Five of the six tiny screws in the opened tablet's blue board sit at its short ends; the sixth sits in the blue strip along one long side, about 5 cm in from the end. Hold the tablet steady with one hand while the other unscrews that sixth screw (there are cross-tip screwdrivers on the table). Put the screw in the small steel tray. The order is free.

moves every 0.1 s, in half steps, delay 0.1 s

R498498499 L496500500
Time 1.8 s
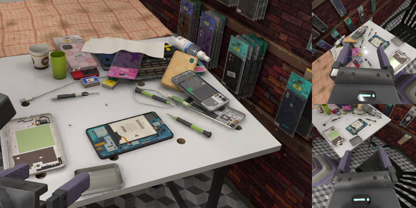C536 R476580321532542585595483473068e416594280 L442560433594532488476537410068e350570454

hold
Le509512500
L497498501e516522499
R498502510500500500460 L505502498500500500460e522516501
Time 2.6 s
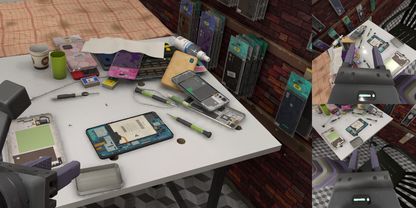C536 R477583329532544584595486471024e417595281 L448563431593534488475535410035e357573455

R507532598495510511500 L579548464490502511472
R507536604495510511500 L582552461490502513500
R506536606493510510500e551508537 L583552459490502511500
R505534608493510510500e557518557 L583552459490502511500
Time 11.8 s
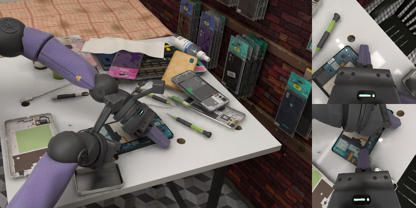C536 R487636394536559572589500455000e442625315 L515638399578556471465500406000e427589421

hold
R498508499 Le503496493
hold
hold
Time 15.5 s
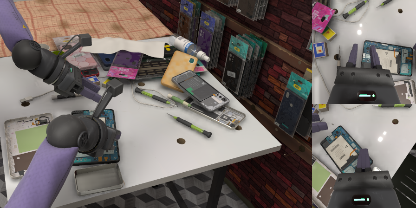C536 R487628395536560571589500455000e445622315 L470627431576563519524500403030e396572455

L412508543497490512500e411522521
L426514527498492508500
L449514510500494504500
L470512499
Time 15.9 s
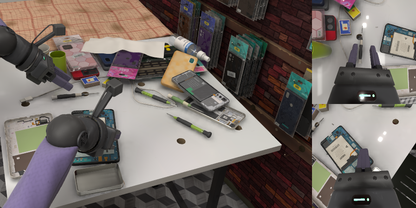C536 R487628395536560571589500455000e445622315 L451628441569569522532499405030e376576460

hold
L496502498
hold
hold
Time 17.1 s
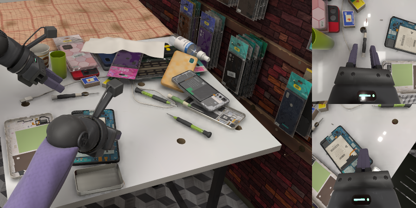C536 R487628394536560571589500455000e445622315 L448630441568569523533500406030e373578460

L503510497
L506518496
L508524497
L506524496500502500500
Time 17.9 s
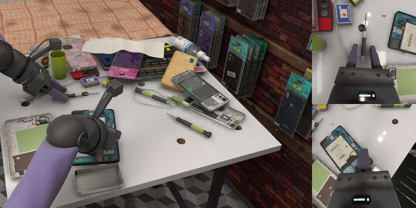C536 R487628394536560571589500455000e445622315 L450638440568569523532500405030e377580460

hold
hold
L499498497500500500470
hold
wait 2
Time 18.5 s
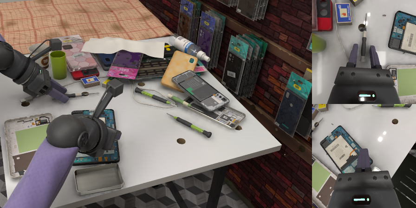C536 R487628394536560571589500455000e445622315 L450638440568569523532500405022e377580460

hold
hold
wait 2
R494494499503504508526 L500492500
R488486501508508517500 L503482499
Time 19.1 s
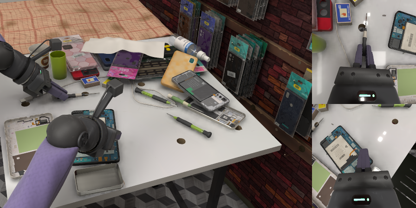C536 R487628394536560571589500455000e445622315 L450638440568569523532500405009e377580460

R481476502515516529500 L509466495499504502500
R476466504519522540500 L512452488496508505500
R473462505523524546500 L514442474489516506500
R472460507524526549500 L516434457482526509500
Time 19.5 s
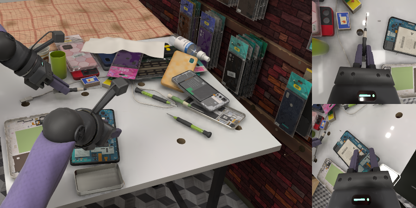C536 R484624395531560574581523446026e445623318 L452631439568571520529499404009e377577460

R472460507524528549500 L515428443476534513500
R472458507524528549500 L515426439474538514500
R471458504523526550500 L514424436472538513500
R471458504523526550500 L515422434472538513500
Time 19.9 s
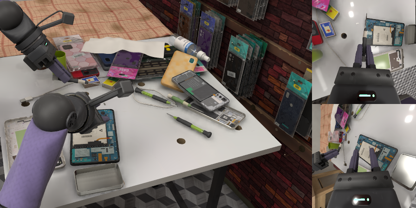C536 R478615397526556579554559440026e443625324 L455616429562578492507485401009e377568459

R472458507524528549500 L514426436474538514500
R472458507526528549500 L512432441476534513500
R473458505526526549500 L506448454481526509500
R473458505524526549500 L502464468487518505500
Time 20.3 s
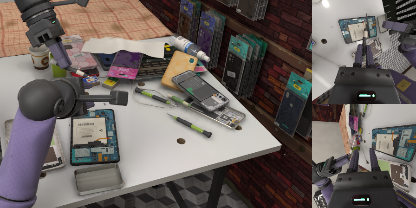C536 R472606399522550584514583446026e441626331 L458600416547580462483466408009e384562456

R475460506522526548500 L499484484492508503500
R477464507522524543500 L498496495497502501500
R482472505516518532500
R488480501510510522500e506496507
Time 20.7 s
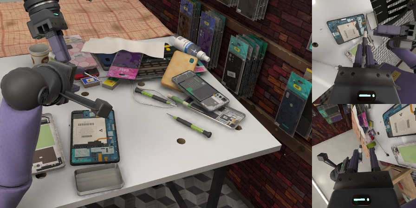C536 R467597401523543588473589463026e439626340 L459595412541578453476459412009e387562456

R494490499506504511500e509496495
R497496497
L499498497
hold
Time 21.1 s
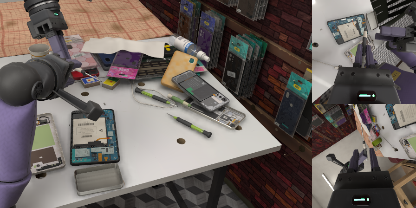C536 R465595401523541589463588469026e439626340 L459596412541578453477459412009e387562456

hold
Re512496484
Re529488456
Re542478438
Re545468432
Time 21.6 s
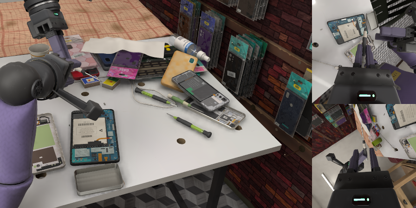C536 R465595401523541588463588469026e442625336 L459595412541578453477459412009e387562456

R499498497500500500500e541460435
Re537454440
Re533450443
Re528446449
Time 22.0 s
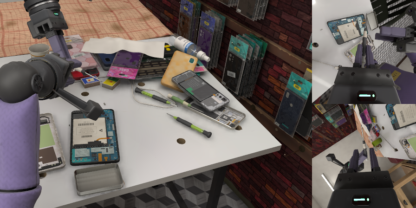C536 R465595401523541588463588469026e451616322 L459595412541578453477459412009e387562456

Re518460466
hold
hold
R498502504500500500500
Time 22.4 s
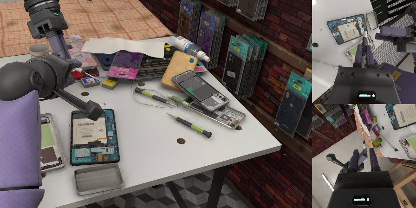C536 R466595401523541588463588469026e455608314 L459595411541578453477459412009e387562456

R499504511
R502508519
R506512525
R507514528
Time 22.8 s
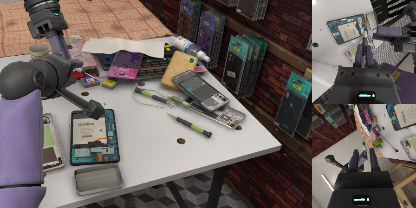C536 R466596404523541588463588469026e455609316 L459595412541578453477459412009e387562456

R505512527
R503508521
R501504512
R500500504
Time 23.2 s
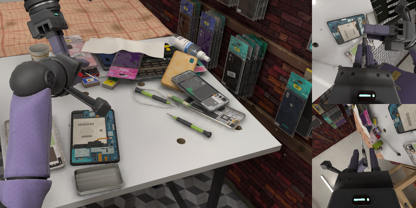C536 R468599410523541588463588469026e455611321 L459596412541578453477459412009e387562456

hold
hold
R497498497500500500474
hold
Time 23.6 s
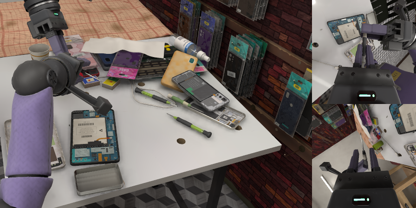C536 R468599410523541588463588469026e455611322 L459595412541578453477459412009e387562456

hold
hold
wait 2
L499500497500500500513
hold
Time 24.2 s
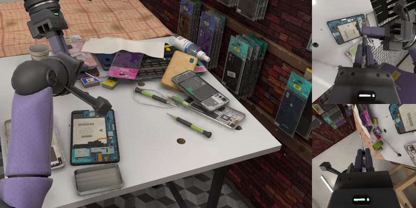C536 R468599410523541588463587469007e455611322 L459595412542578453477459412009e387562456

R498498499
hold
L499498497501500498500
L499500497499498493500
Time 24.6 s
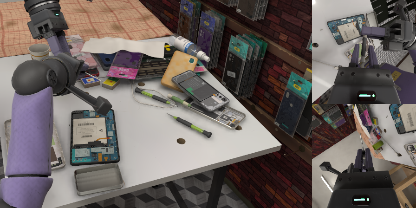C536 R468599410523541588463588469007e455611322 L459596412542578453476459412022e387562456

L502500496497492488500
L504502495494488480500
L507504494493488472500
L509504495492486470500
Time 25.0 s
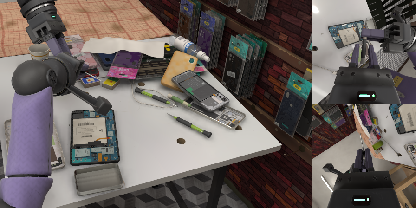C536 R468599410523541588463588469007e455611322 L460596411554570454477459412022e384563457

L509502495493486468500
L507500494493486468500
L508500493492486470500
L506502492492486470500
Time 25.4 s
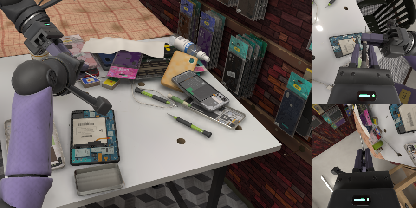C536 R468599410523541588463587469007e455611322 L462597411573552457477459412022e379567459

L506504492494486471500
L505500494494488471500
L504498495495490473500
L502498496496492480500
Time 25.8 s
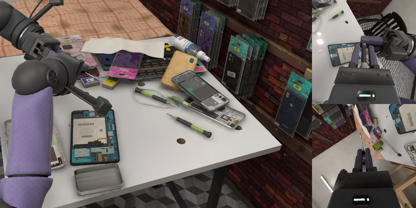C536 R468599410523541588463587469007e455611322 L464598409586533462477459412022e378575460

L501498498496494489500
L501498498
hold
hold
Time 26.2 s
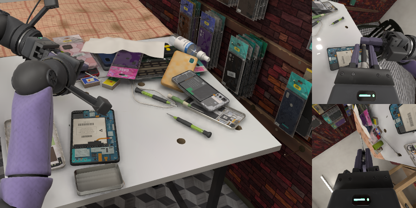C536 R468599410523541588463588469007e455611322 L464598409590526464477459412022e377581460

L499498497503500499478
hold
L499500497500500500500
hold
L497498497
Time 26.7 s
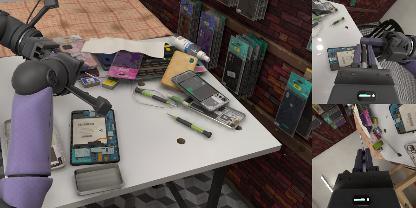C536 R468599410523541588463587469007e455611322 L465598409590526464477459412010e377581460

hold
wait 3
R499500497500500500519
hold
hold
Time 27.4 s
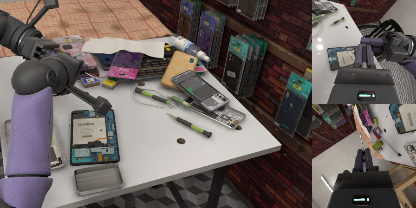C536 R468599410523541588463587469013e455611322 L464598409590526464477459412009e377581460

hold
hold
R496494489
R492490479
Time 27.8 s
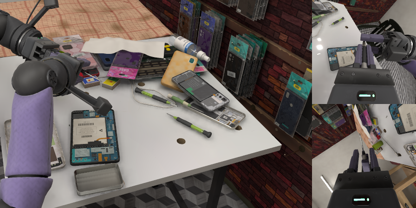C536 R468599410523541588463587469026e455611322 L464597409590526464477459412009e377581460

R489486466499500497500
R489486457497496492540
R493500459490490480540e504482458
R495516467482484467540
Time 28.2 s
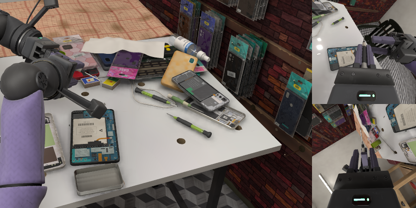C536 R466597403523542588468588466033e455610316 L464597409590526464477459412009e377581460

R498530475475478458528
R502540481470474451500
R504544482470474446500
R504544482470474446500
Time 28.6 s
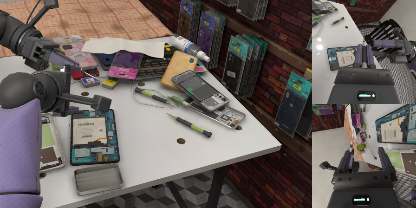C536 R466605398524551583505584446068e455606309 L464597409590526464477459412009e377581460

R504544482468474445500
R506544483468474445500
R506544483470474446500
R506544483470474446500
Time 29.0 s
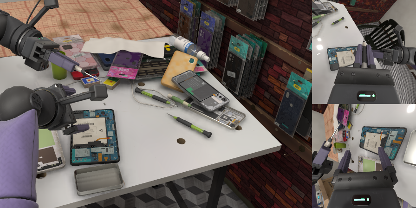C536 R468615394531559575548558434068e455604306 L464597409590526464477459412009e377581460

R506542483470474446500e500494491
R505542485471474449500e501494494
R504540486473478454500
R504540486477482463500
